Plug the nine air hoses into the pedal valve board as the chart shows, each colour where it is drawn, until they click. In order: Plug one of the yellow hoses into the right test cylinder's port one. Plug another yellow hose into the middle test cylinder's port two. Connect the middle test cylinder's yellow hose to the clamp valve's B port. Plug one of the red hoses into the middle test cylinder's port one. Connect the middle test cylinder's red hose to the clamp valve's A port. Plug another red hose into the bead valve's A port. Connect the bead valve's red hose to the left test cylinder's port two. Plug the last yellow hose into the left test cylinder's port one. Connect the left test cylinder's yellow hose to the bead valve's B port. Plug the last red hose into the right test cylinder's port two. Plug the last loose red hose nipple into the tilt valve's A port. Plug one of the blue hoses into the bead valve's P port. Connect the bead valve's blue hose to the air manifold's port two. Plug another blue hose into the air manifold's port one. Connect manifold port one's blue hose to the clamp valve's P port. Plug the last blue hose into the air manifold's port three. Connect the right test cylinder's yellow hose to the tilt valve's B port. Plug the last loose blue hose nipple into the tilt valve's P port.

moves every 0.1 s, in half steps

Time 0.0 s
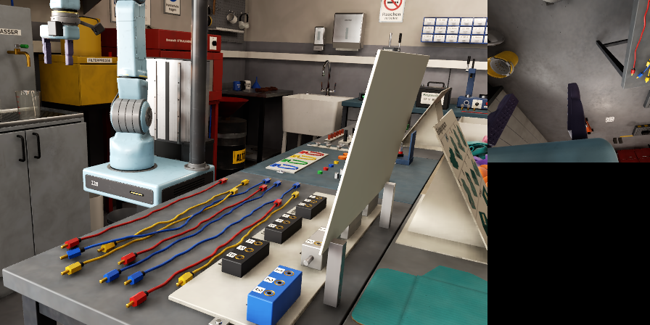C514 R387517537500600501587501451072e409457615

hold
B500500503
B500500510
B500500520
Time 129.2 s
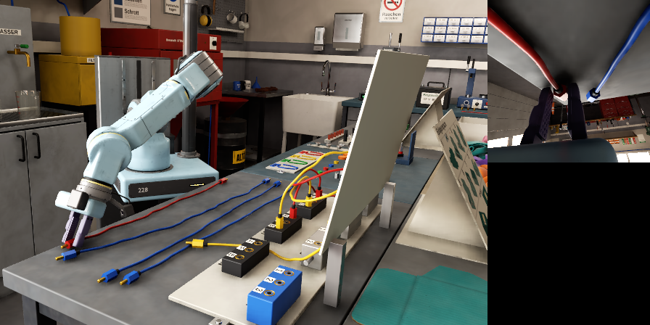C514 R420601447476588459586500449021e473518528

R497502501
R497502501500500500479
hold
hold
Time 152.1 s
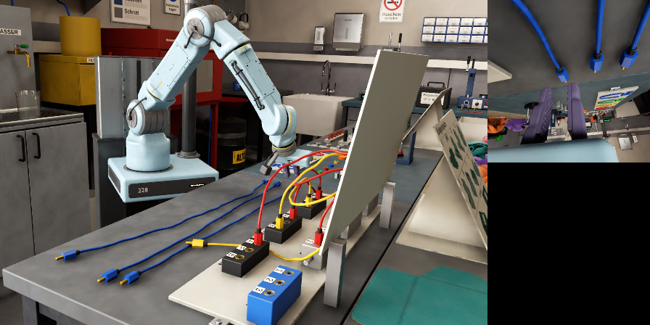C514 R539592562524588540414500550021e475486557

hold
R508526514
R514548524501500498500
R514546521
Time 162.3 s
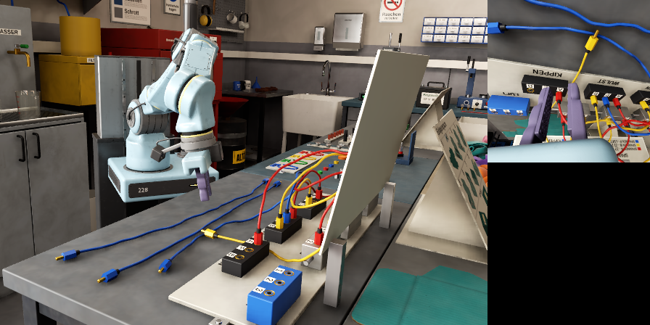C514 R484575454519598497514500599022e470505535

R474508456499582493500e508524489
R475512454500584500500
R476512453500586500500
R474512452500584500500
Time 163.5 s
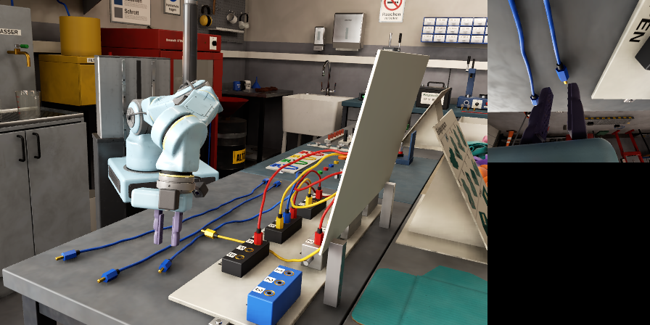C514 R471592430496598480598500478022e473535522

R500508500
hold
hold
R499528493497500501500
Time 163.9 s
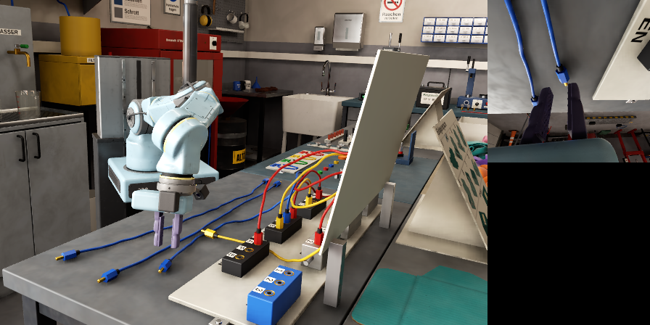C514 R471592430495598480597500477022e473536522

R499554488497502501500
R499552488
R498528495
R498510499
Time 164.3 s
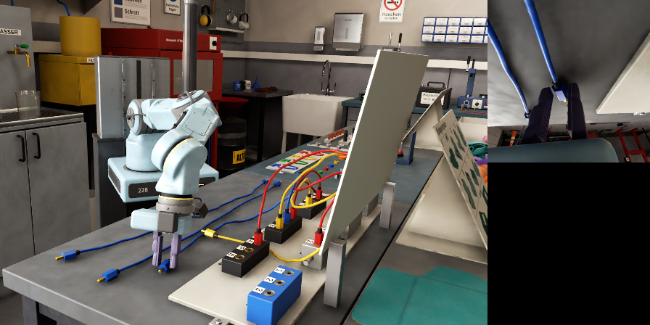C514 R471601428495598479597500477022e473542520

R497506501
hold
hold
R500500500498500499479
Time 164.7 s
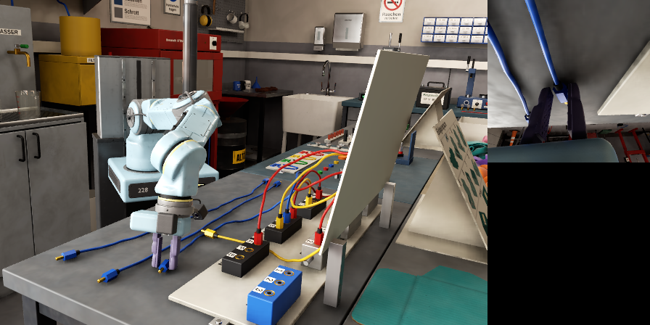C514 R470602428495598479597500477021e473542520

hold
hold
hold
hold
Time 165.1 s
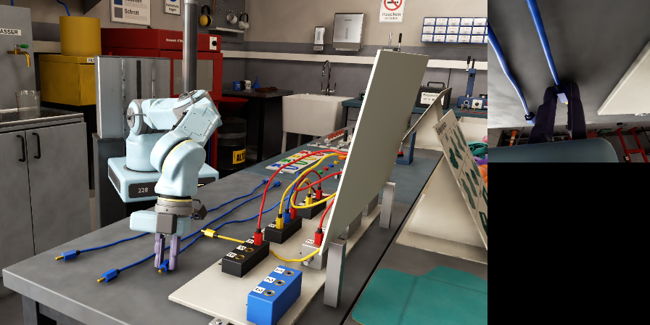C514 R470602428495597478597499477015e473542521

hold
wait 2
R481478515
R460456533502502501500e523450524
R455434546511518497500
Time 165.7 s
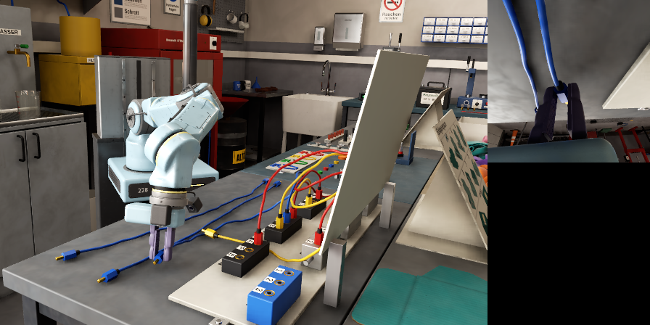C514 R466597432495598478597499476015e476536523

R460424549522534494500
R468414546528544490500
R481406544530548487500
R494406540529546484500
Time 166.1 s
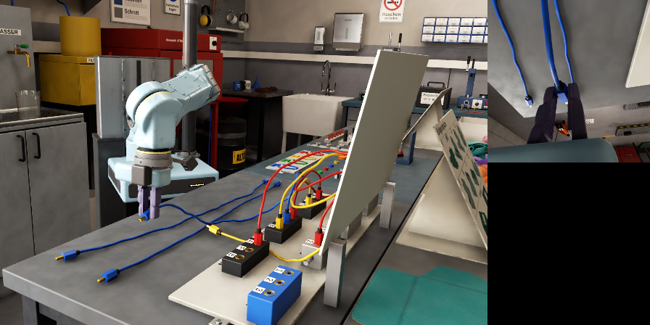C514 R460579442499600497586499449015e471525524

R501404537527548480500
R507406533525546479500
R511406531524546477500
R517408523521546475500e462470500
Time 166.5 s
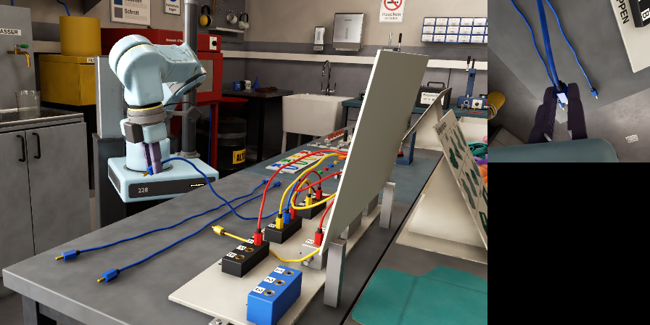C514 R461559449515598512563500422015e462516524

R524406515519548474500e462474500
R533412506515548472500e465478497
R539414499513548471500e470482497
R550420488510546469500e480492496
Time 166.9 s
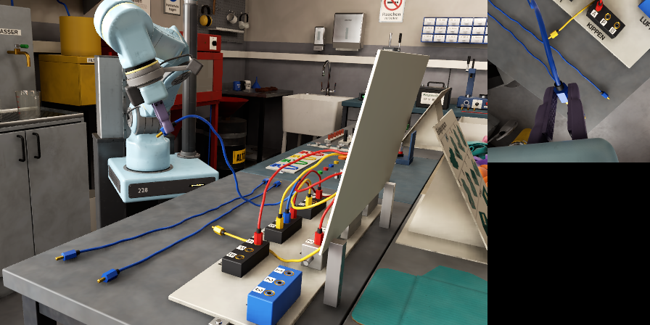C514 R467542451536592513535500406015e455511524

R556428480507546470500
R563436473504546468500
R568442466502548467500
R571450461499548468500
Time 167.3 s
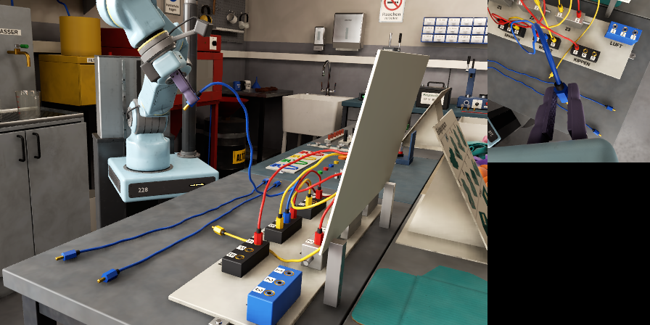C514 R481526445561579498497500400015e455510524

R570458458495546468500
R572466450492548468500
R571480441489548469500
R567502431487548470500
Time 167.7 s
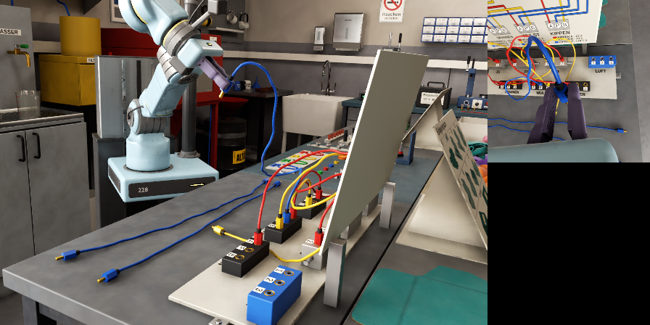C514 R496518435572563471463500407015e463511527

R561522426486548472500e559534514
R552542421483550473500e562546511
R539556419480548473500e558550511
R532564424478548477500e556556510
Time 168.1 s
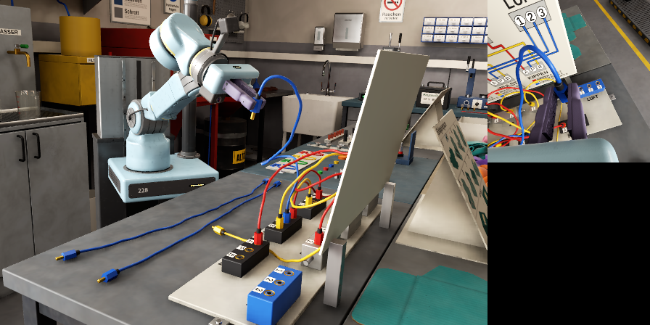C514 R507526418567544440433500426015e475519529

R528570427476546480500e548566503
R528578431477544483500e536574497
R526582435479540484500e519586485
R525590445485528490500e498590474
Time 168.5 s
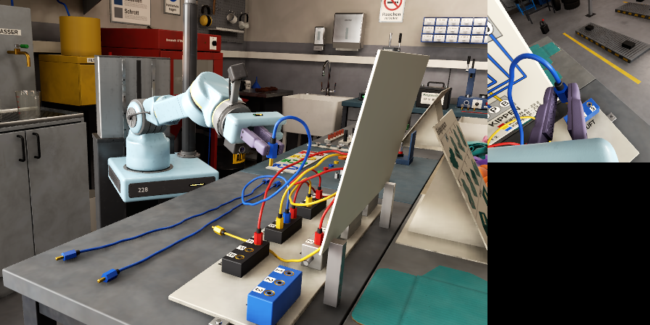C514 R512542403548525416413500450015e482535527

R520598454
R516594463
R512582474
R508560489
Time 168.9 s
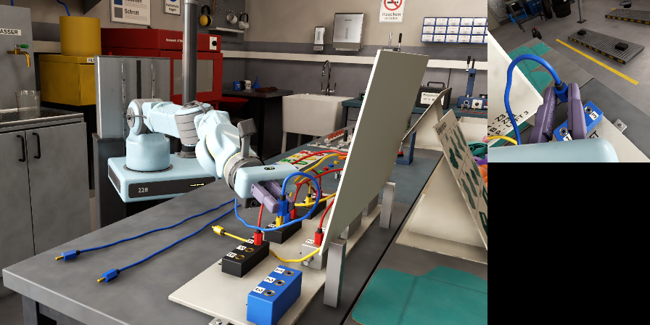C514 R516561395544522413411500455015e473550519

R502528496
hold
hold
R502502501
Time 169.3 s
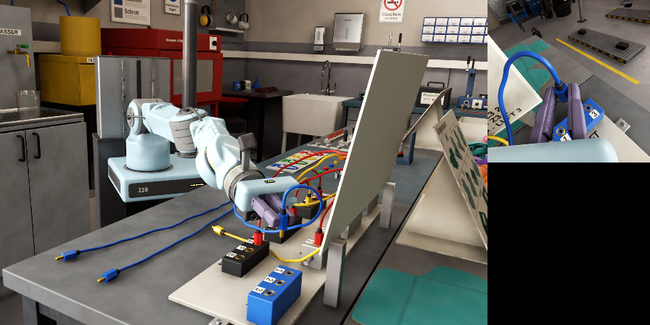C514 R516564395544522413411500455015e471553518

hold
hold
hold
R500504500
R500518500e498522499
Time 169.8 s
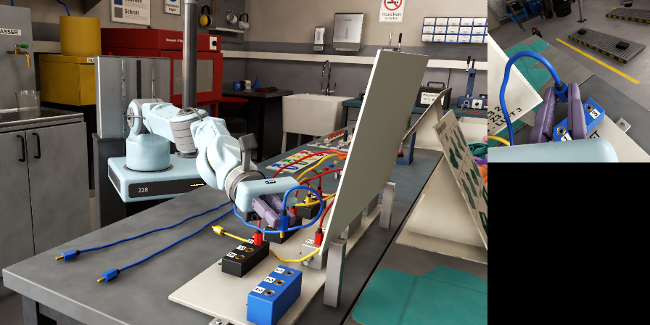C514 R516564395544522413411500455015e471553518

R501536498
R501540498e498536499
R500524500e502526501
R499522502e504524502
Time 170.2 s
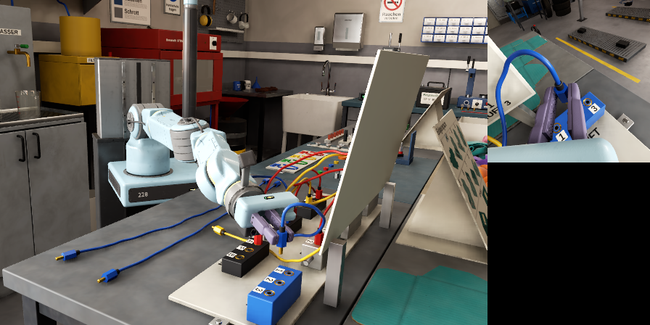C514 R516571395544522413411500455015e471560518

R500532500e502532501
R500538500e499538502
R500536500e500536500
R500524500e497534501
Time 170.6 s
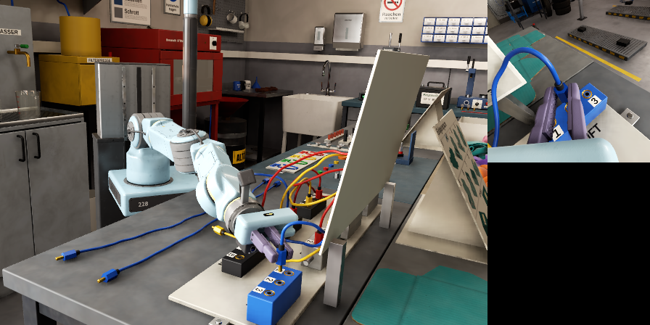C514 R516579395544522413411500455015e471567518

R500512500
R500502500
hold
hold
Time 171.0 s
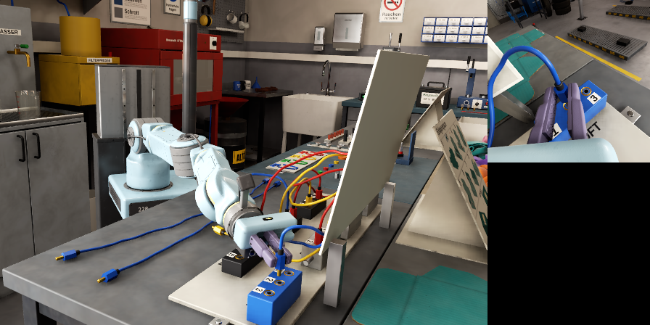C514 R516580395544522413411500455015e471569518

hold
hold
R501506498
R503510499497500501500
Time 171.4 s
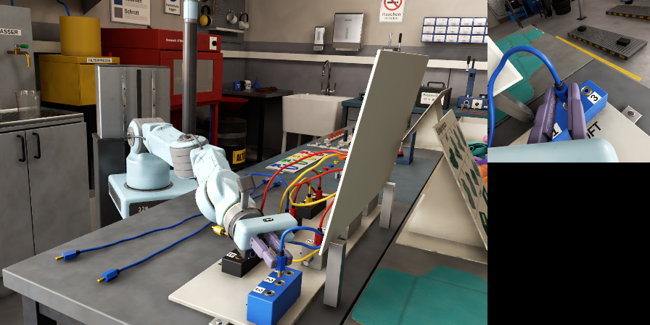C514 R516580395544522413411500455015e470570517

R503512499
R502510501
R498512499
R500514500
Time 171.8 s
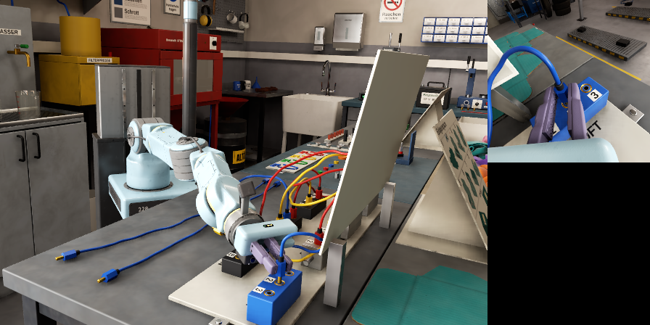C514 R517583395544521413411499455015e470571517

hold
hold
hold
R500514500
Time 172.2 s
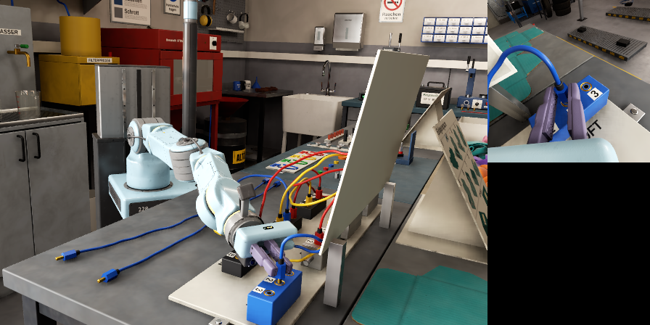C514 R517584395544521413411499455015e471572518

R500524500
R500532500
R500534500
R501534498
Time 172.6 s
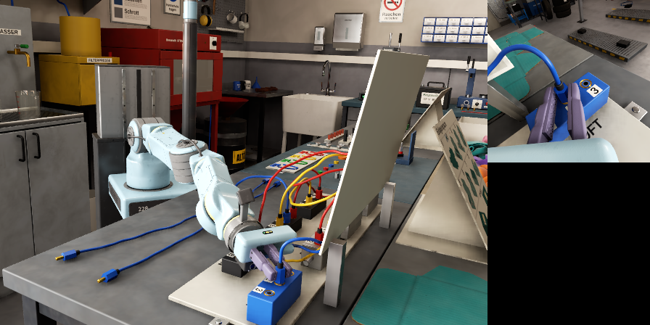C514 R516586395544519412411500455016e471573517

R500522500
R500512500
R500502500
R500500500
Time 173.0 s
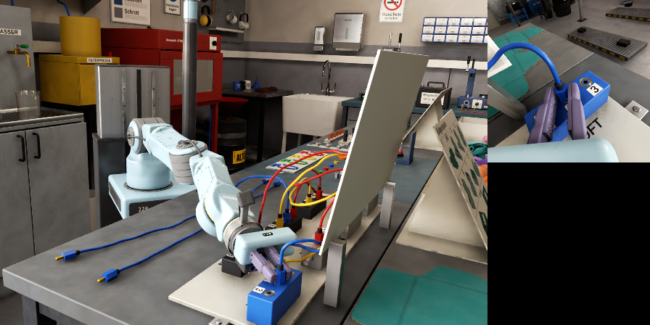C514 R517587395544520413411500455015e471573518

hold
hold
R500500500500500500510
R500500500500500500506
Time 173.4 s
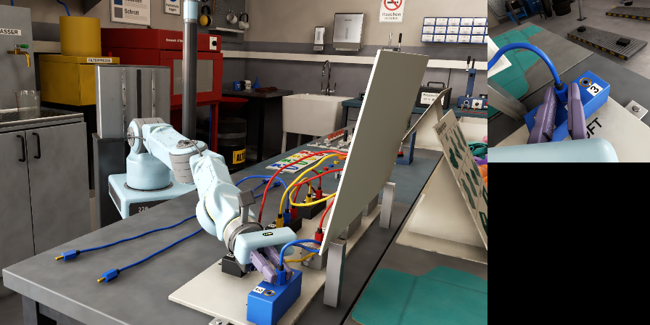C514 R517587395544521413411499455017e470573517

hold
hold
R501498503
R494490511
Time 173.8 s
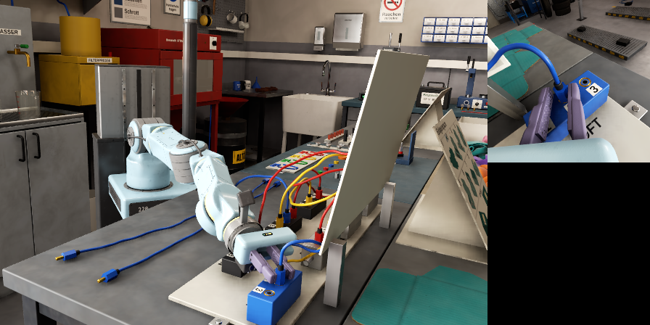C514 R516587395544521413411499455022e471573518

R488480518
R482474524
R477466522
R472428521
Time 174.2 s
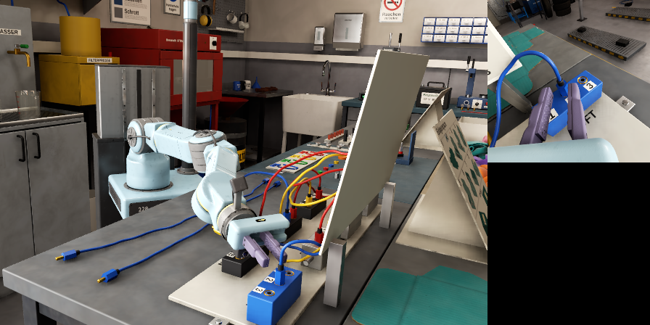C514 R513581399544521413411499455022e483566525

R467390519
R464372517e499418518
R456378517e495426518
R437394532e504424530
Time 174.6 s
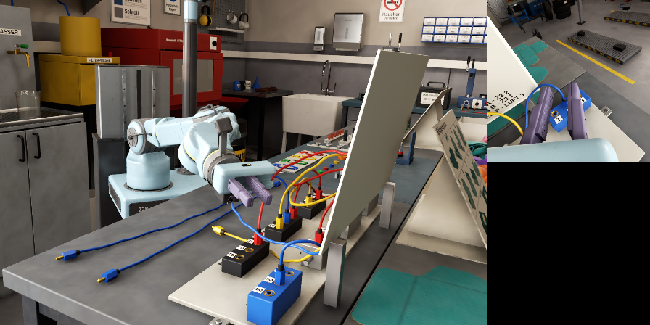C514 R505556403544521413411499455022e484549530

R420416550502498501500e511426538
R423456558510486507500e500436530
R430486558518474512500e480444512
R439502553524464518500e458452493
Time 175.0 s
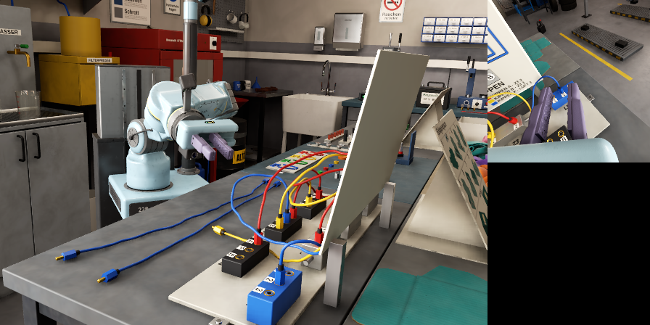C514 R491544414549526417414499449022e484535536

R451510553529456522500e443462478
R454516555529452527500e439470474
R454518559527450530500e438474476
R457522559524452531500e443482476
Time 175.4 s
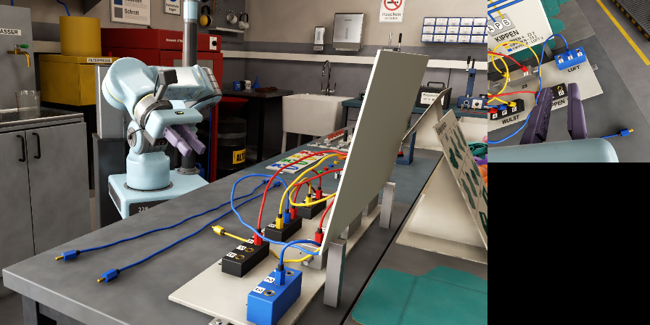C514 R479547428566553447439498421022e472527532

R459528555521452532500
R457534550519452536500
R459538542516452538500
R464540533511452538500
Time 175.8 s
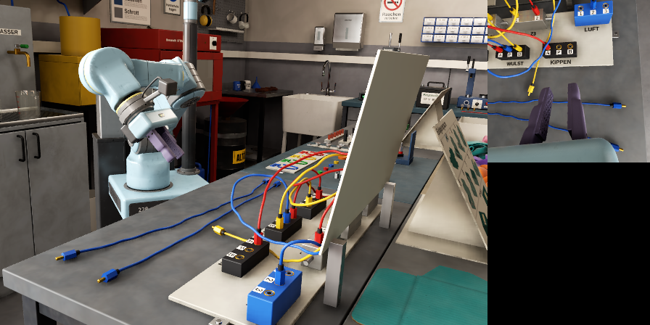C514 R470553439563575479469499405022e462525527

R464542524509450539500
R465542515504452539500
R464544508500452541500
R466546504497452539500
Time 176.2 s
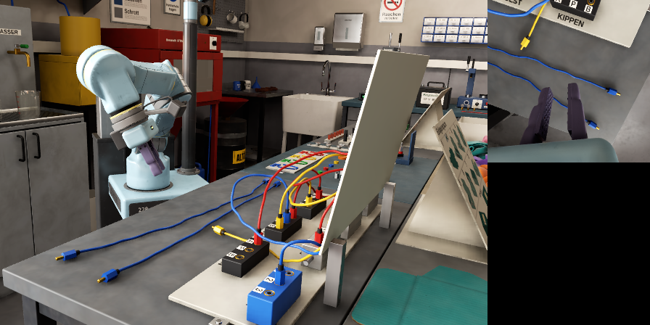C514 R462562443542591501505499400022e454529522

R468544501495452538500
R465544497491454538500
R468542487487454536500
R475544466484454534500
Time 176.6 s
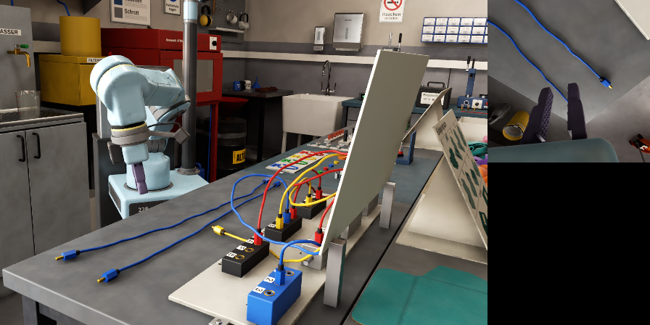C514 R455571442514599505540499409022e454534520

R479546443481454535500
R483546431477454533500
R488546430475452530500
R493548433471452528500
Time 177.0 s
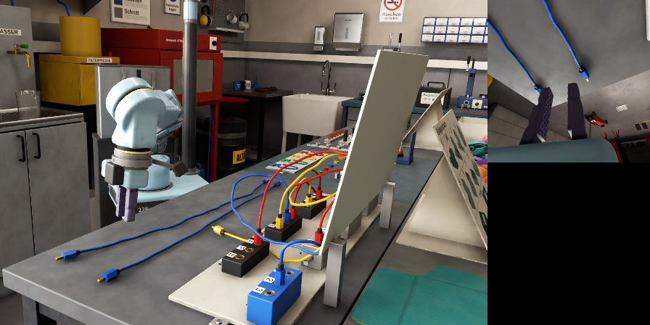C514 R451581429490599490570500428022e450545514

R497550439470456522500
R501548460476470514500e557512513
R498542478486484508500
R499526490493492505500
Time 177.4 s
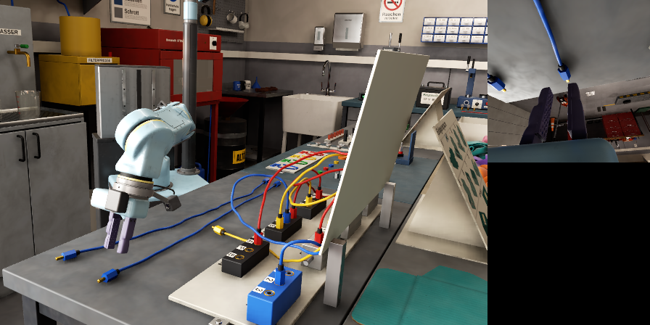C514 R450591420482594472585500447022e459549516

hold
hold
hold
R495526488498502499500
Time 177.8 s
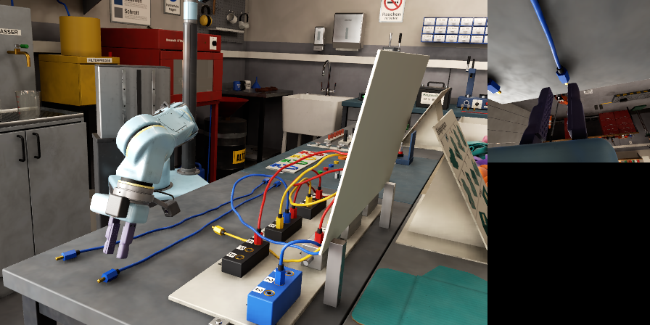C514 R450592419482594470586500449022e460549516

R491550479497502501500
R492548482
R498526492
R496512498
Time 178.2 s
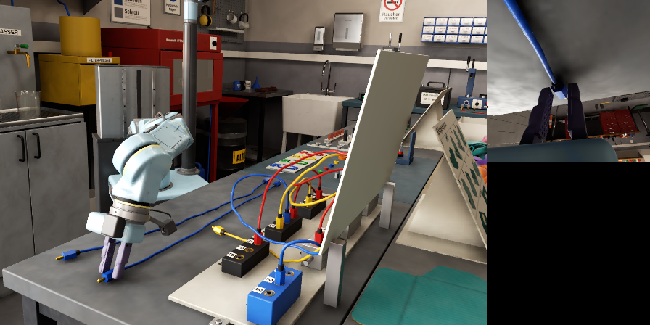C514 R448601416481593469585500448022e457555514

R496506500
R499500502
hold
hold
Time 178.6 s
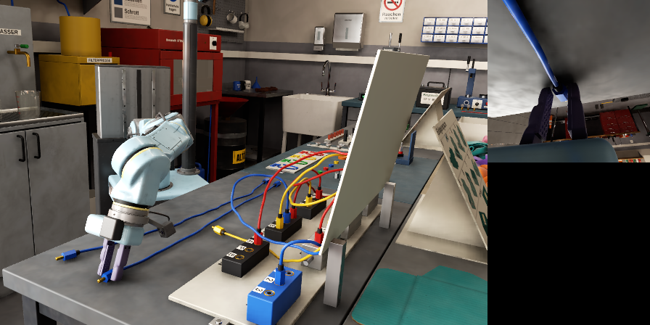C514 R448601416481593469585500448022e457555514

R500500500500500500479
hold
hold
hold
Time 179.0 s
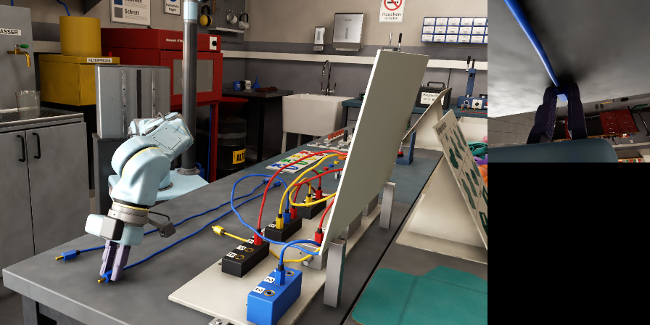C514 R448601416481593469585500448016e457555514

hold
hold
hold
hold
R498476520501502498500
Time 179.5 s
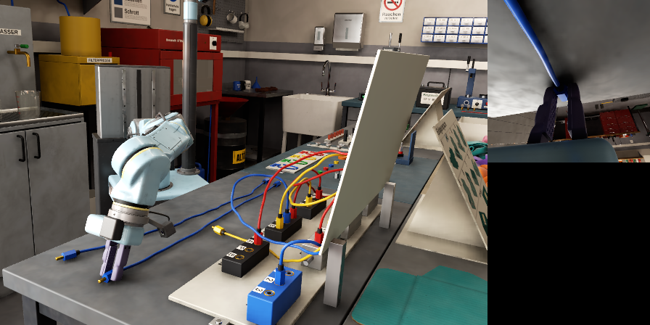C514 R448601417481593469585500448015e457555514

R499452543504506497500
R498436576511518492500
R494436595522530485500
R500428589527538480500
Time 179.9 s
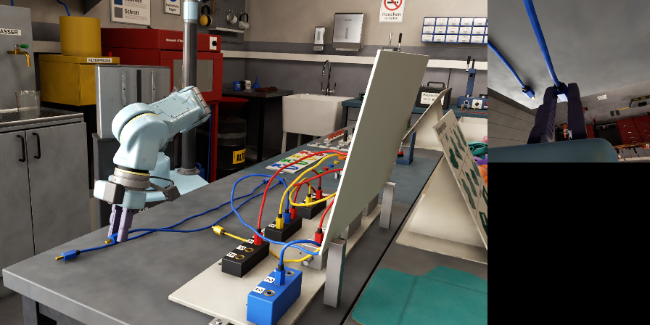C514 R447588433486597482576499435015e467540522

R509424571527542476500
R519426549526540473500
R526426537525540470500
R535430528522542468500
